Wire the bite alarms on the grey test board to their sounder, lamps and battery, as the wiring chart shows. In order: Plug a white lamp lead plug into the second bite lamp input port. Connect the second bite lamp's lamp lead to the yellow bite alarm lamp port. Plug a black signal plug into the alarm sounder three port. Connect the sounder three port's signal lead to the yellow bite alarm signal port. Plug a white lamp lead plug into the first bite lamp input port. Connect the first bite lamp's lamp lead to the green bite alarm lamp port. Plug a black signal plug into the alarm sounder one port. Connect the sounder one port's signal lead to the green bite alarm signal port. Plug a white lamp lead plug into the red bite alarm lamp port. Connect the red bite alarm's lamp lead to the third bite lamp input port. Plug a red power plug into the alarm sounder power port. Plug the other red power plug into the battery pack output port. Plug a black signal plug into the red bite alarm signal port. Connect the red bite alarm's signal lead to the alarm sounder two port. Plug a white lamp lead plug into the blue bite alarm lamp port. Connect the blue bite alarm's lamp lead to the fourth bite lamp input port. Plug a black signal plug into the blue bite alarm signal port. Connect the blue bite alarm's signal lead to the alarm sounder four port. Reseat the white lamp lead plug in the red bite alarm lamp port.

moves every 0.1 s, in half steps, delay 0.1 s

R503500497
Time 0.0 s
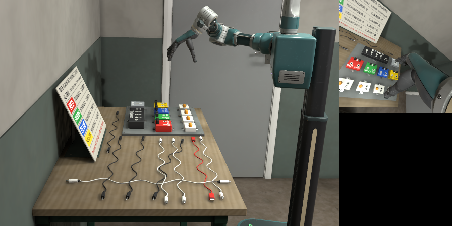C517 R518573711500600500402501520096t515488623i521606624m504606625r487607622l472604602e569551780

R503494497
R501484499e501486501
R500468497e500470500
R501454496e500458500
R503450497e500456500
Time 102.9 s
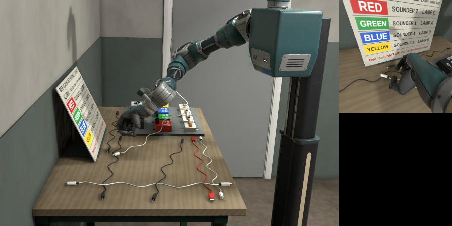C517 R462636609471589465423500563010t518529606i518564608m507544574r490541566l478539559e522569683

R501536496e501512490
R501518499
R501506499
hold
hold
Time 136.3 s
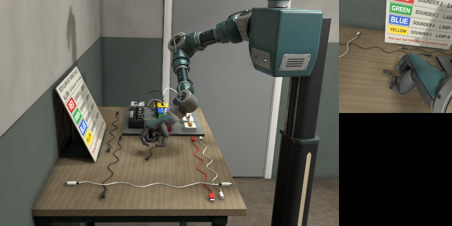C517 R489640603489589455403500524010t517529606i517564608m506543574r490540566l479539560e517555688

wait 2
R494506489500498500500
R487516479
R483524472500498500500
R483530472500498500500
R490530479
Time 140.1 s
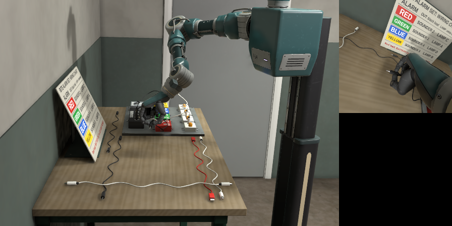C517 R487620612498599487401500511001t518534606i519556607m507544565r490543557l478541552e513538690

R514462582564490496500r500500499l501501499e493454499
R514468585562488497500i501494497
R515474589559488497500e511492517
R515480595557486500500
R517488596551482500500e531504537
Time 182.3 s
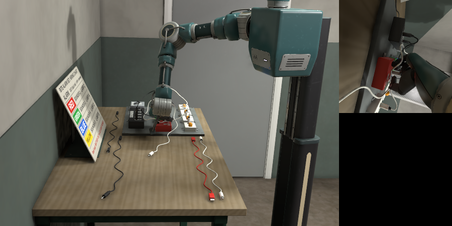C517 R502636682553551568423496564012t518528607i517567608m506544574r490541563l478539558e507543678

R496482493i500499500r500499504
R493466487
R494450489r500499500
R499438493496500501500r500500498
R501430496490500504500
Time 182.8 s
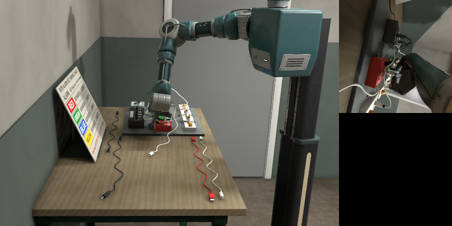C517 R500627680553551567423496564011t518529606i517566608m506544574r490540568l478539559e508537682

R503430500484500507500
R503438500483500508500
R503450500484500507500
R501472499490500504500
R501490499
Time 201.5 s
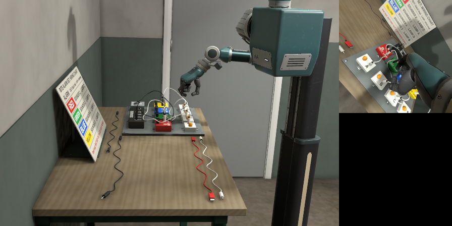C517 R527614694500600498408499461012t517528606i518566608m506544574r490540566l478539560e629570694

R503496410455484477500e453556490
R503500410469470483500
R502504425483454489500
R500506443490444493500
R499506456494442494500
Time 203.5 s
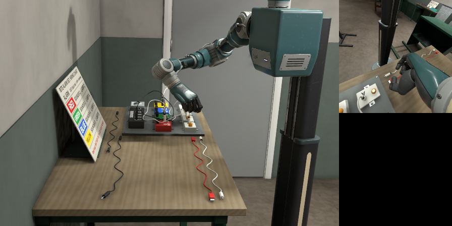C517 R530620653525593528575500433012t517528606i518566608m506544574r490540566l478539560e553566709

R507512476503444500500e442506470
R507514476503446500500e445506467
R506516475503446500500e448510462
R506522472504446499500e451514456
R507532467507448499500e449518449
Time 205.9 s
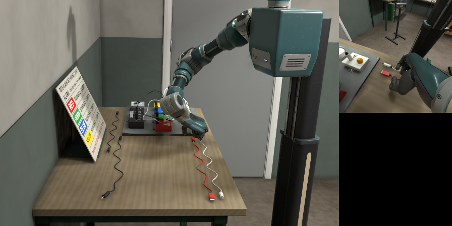C517 R531641643499588547600498506009t517530606i518564608m506544574r490540566l478539560e526570687

R507526535500502494500i500495500
R504528521501500496500t500501500
R503526506t500502500i500497500
R503520497t500503500
R503516497t499499501i500498499
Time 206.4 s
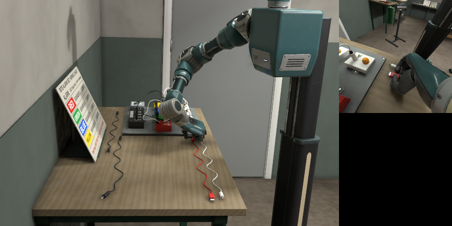C517 R532647649502588547600495505002t518534605i518558608m506544574r490540566l478539560e527570688

R497512497t498501500i501495497m500500498r500501498l501501498
R490512496t498503500i502492496m500500497r500500497
R482510493m500500497l501500497
R477506491m500500498r500500498l500500498
R483496494500500506500t497498502i500495497r500500499l500500499
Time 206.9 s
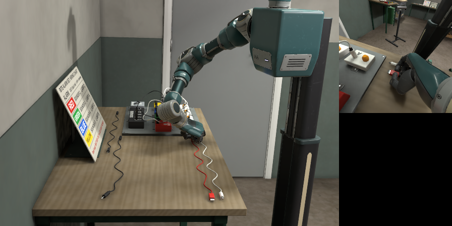C517 R530648648502588547600495505000t521538602i519559608m506544571r490540563l479539557e526571686

R492482494499500510500t497492505i499502499m500500502r500500502l500500502
R497468480500500508500t498490504i498510501m500500504r499501503l500500502
R499462465t499492503m500500502r500500502
R499472462t499496500m500500502r500500502l500500501
R499486467e482494482
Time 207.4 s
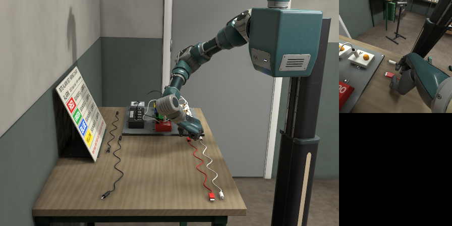C517 R527643644498588547600500505009t518529607i518564608m506544574r490540565l479540559e524570686

R500494483t500499499
hold
hold
hold
hold
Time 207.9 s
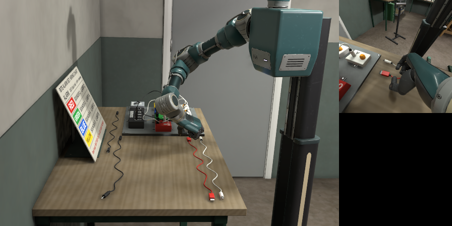C517 R527641640498588547600500505012t517528606i517566608m506544575r490540566l479539559e522569683

R503506511500496500500
R504514524500492500500
R506524531499490501500
R506530531499492501500
R504530521
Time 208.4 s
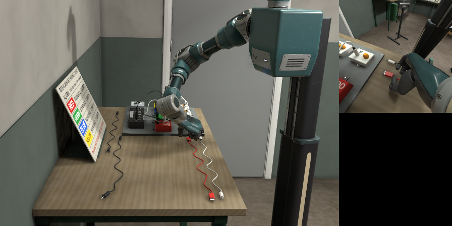C517 R527644645495588546599500510012t517528606i517566608m506544575r490540566l479539559e523569685

R503528508500498500500
R501522501
R501514499
R501508499
Rt500505500i500495500
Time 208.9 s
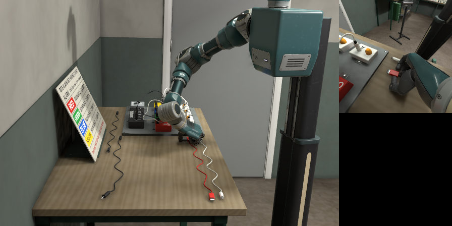C517 R527650648495588546599500512012t518528606i518566607m506544575r490540566l479539559e525571685

Ri500496501
Ri500496501
R500506500501500501500i500496501
R500506500i500496501
Rt499502501i500496501
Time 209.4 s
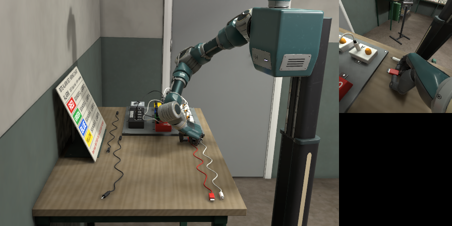C517 R527650648495588546599499513006t519532606i518562607m506544575r490540566l479539559e525571685

Rt499499500i500499500m500500499
Rt499502499i500498499m500500498r500500498l500500499
Rt500504498i501496498m500500497r500500497l501500497
Rm500500497
Rt500505499i501495499m500500497r500500497
Rm500500497r500500497l500500498
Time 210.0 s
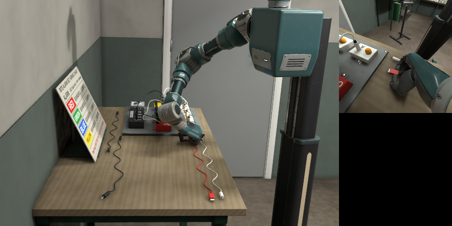C517 R527650648494588547599500513004t519533605i519561606m507544571r490540563l479539557e525571685

Ri500494499m500500497l500500498
Rt499505498m500500497r500500497l500500498
Rm500500497l500501498
R500498500m500500497r500501497l500501498
R500484500499504501500
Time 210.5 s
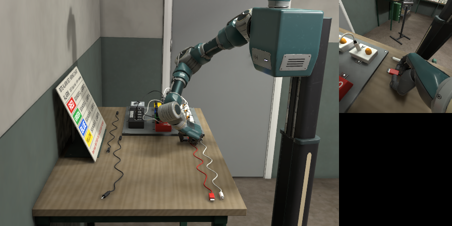C517 R527650648494588546599500513004t518533606i518560607m507544566r491540559l479540553e525571685

R499460501497506500500m500501497l500501498
R497438500497508500500t500503499i501496498r499501499
R489424500494514500500t500501500i500498499m500501499
R476412501492526500500t500502499i500497498m500500501r499502500l500500501
R452414505492536500500i501496498
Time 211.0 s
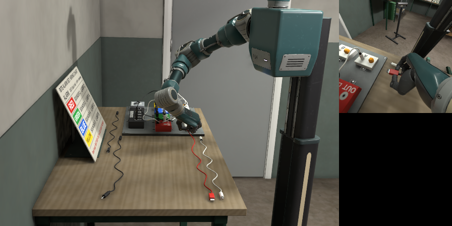C517 R525636648499590543600500503005t518533606i518560608m507545563r490541557l478541551e525565691

R425432507492544500500t501504498r500501500
R407450505492546500500i501495498m500500499r500501499l500500499
R400462504493546501500t501505498e484476496
R398468505494546503500t500504498e480482489
R398472508496546504500i501496498r500500499e477488483
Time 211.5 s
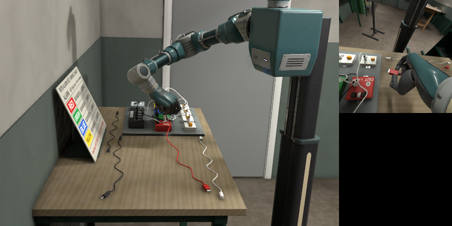C517 R499619650515594532591500458004t518533606i518560608m507545563r490543557l478541551e523554695

R400476510497546503500
R397476510496546504500t500505498i501495497
R397478510496548504500
R398480511497550506500t501506498i501493497
R402480515499554507500
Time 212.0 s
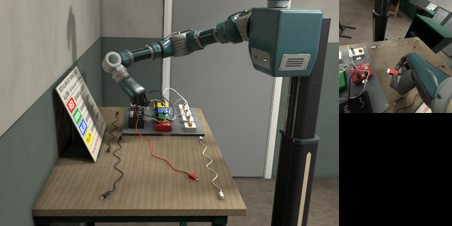C517 R471614653525595518562499422004t518533606i519560608m507545563r490543556l478541551e515553686

R405480518497556508500
R418484522497560511500
R435488525499560513500
R453492535500560514500e515490530
R472498545500560517500e541494561
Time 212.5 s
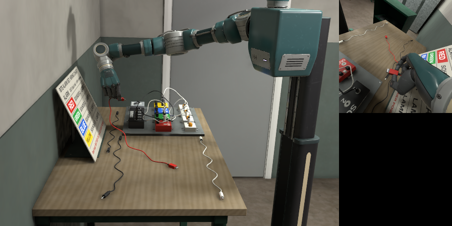C517 R449610659522598502511500401004t519533606i519560608m507545563r490543556l478541551e512550684

R488500559500558523500e565496585
R500502574501556527500
R505500582507554530500
R510500586511552531500
R514500588514550531500
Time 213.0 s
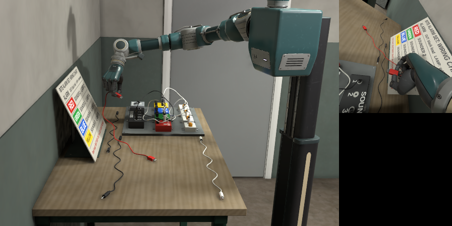C517 R447610680498600502460501408004t519533606i519560608m507545563r490543556l478541551e534546707

R515500586517548531500
R515500583518544530500
R517500579521544527500
R518498567523540523500t500504498i500496497
R515498547521530518500i500496498
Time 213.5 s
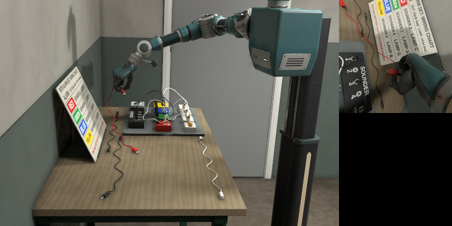C517 R449610702479595523428501431004t519533606i519560608m507545563r490543556l478541551e549535718

R513498533517526514500t500503499i500497498m500500501r500500501l501500501
R513500527516524513500m500500502r500499502
R518504524517522511500l501500502
R521506521518522510500m500500502r500499502
R520504520520522511500l500499501
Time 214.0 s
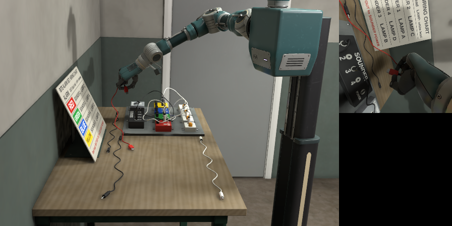C517 R453610712475585546413501451004t519533606i518560608m507545565r490542558l479541553e555528720

R527512524523526511500
R532520530527532513500
R535528530532534513500t499503499m500500501
R537536528532534510500i501496498
R530542524524532507500t500504498i501495498m500500499r500501499l501501499
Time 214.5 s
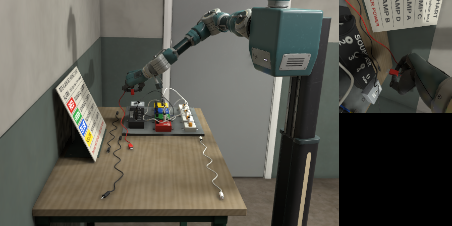C517 R461615720482570569403501475004t518533606i518560608m507544566r490542559l478540553e555530720

R523548520518526504500t500505498m500500498r500501498
R517546514513520501500m500500497l500501498
R514538509506514500500t500503499i500497499m500500499l500500499
R508522503503508500500m500500501r500500501l500500501
hold
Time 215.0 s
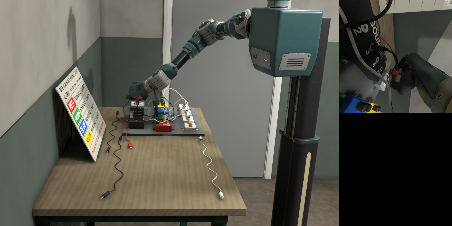C517 R466626726495561579400500494004t518533606i518560608m507545564r490542557l478541552e550541717

Rm500500502
hold
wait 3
R501504501496498507500
R501510504493498513500
R503514503494500511500
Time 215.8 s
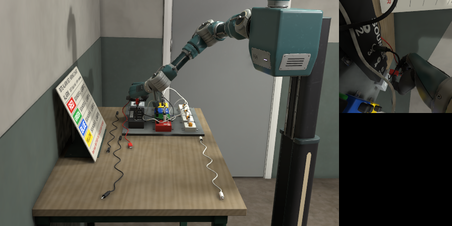C517 R466628726493562578400496494004t518533606i518560608m507544566r490542559l478541553e550542716

R503512500e494504497
R501508499
R500504497
R503506497
R504506499
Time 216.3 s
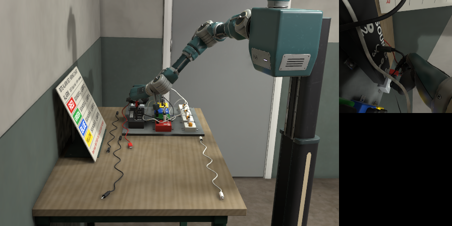C517 R466631726491563577400493494004t518533606i518560608m507544566r490542559l478541553e549543716

R504504496
R503502492
R503502489i501496498r500499501l501499501
R503502489t501504499i501495498m500500499r500499500l501500500
R503502492t501505498m500500498r500500499l500500499
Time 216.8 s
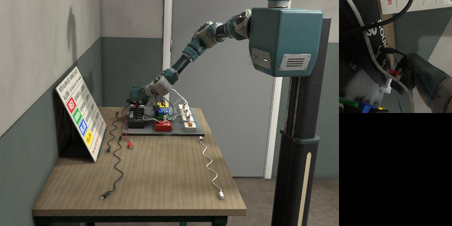C517 R466631725491563577400493494004t517533606i518560608m507544566r490542559l479541554e548544715

Rt501506498i501494497r500501498
Ri501493497m500500498r500501498l500501498
Rt501506497r500501498
hold
R503502497t502509496i502491495
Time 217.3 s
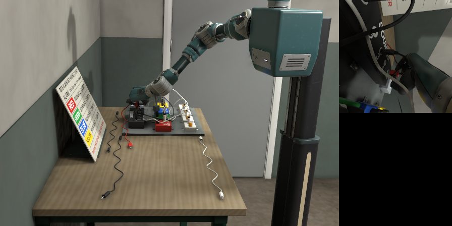C517 R466632724491563577400493494004t517533606i518560608m507544564r490543556l478542551e548545715

R504506496t503517491i504484490m500500501r500499501l500499501
R506510497t504524485i505477484
R506514497m500501500r499500500
R507516496t504525484i505477483l500501499
R507518496m500500499
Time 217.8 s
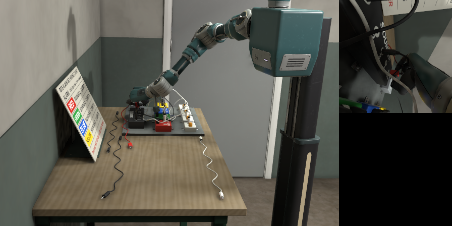C517 R466632724491562578400492494004t516534606i518560608m507545564r490542557l478541552e548545715

R507520496t505524485i505476483m500500499r500501499
R509520494
R509520494
R509518494
R509516494
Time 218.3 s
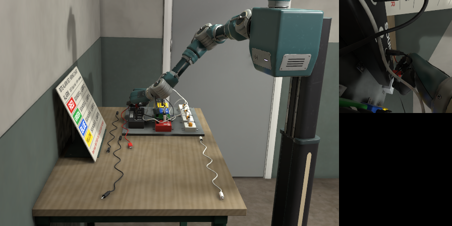C517 R466634724491562578400492495003t513535605i518561609m507545563r490543556l478542551e548547715

hold
hold
hold
hold
hold
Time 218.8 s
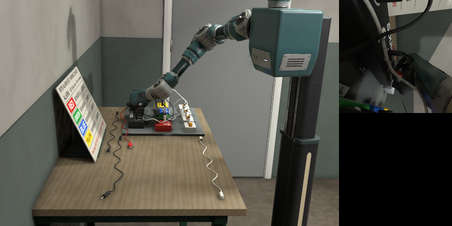C517 R466635724491563577400492494003t513535605i518561609m507545563r490543556l478542551e548547714

R506504497
R506502497t507520489i505478485
R504500499t507517491i504481488
R504498499t506516492i503482489
R503496500t506511495i503487492m500499502r500499502l500499501
Rt504502499i501496496m500499506r500499503l501498505
Rt503495501i498503498m500499510r500498508
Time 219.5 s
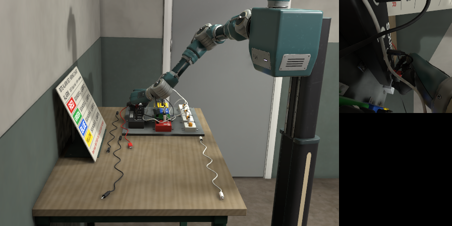C517 R466635724491563577400493494003t515535606i520561609m507545563r490543556l478542551e548547715

R503500497t502494501i499504499m500499509r500498507
Rt502495501i499504500l500500502
Rt500498500i499503500m499500503r500499503l500500502
Ri499501500m499501503r500500502
R503498500i500499500l500500502
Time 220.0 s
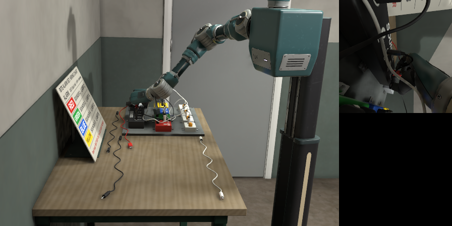C517 R466635724491563577400493494010t518529607i518565608m506543573r490540565l478540557e548547715

R501488501
R500476503
R500470503
R503472503m500500499l501499501
R503482500
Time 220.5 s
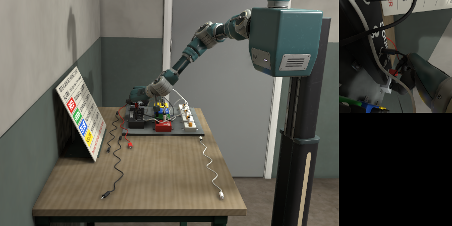C517 R466631725491563577400493494010t517529606i518565608m506544576r490540566l478540559e549544716

hold
hold
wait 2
R500498500
R499496501t500503500i500497500
Rt500505500i500495500
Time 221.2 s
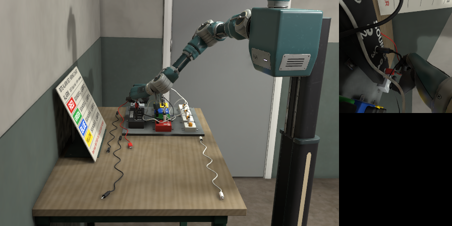C517 R466629725491563577400493494010t517529606i518565608m506544575r490540566l479539560e549543716

Ri500495500
Rt500503500i501494500
Ri501494500
Rt500502500i501494500
Rt500501500i500499499
